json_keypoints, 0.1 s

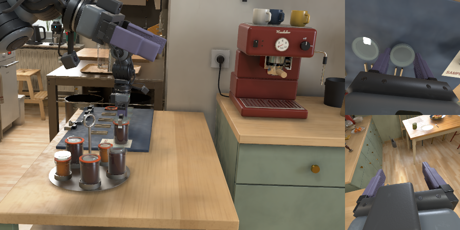R 526 -291 1228, 93 -9 -36, -10 -100 1, 94. L 386 529 836, 0 0 -100, -1 -100 0, 57. Base. Camera 544 -961 1302, 3 96 -28, 100 -1 4
{"right": {"points": [414.8, -280.2, 1270.7, 531.8, -234.6, 1227.2, 520.7, -348.1, 1227.9]}, "left": {"points": [386.7, 529.6, 955.8, 386.1, 490.6, 836.0, 386.5, 567.8, 835.7]}, "base": [0.0, 0.0, 0.000]}

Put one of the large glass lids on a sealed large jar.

{"right": {"points": [414.9, -279.8, 1270.7, 531.9, -234.3, 1227.3, 520.8, -347.7, 1227.8]}, "left": {"points": [386.2, 525.5, 985.6, 385.4, 489.0, 865.7, 386.1, 561.4, 865.5]}}
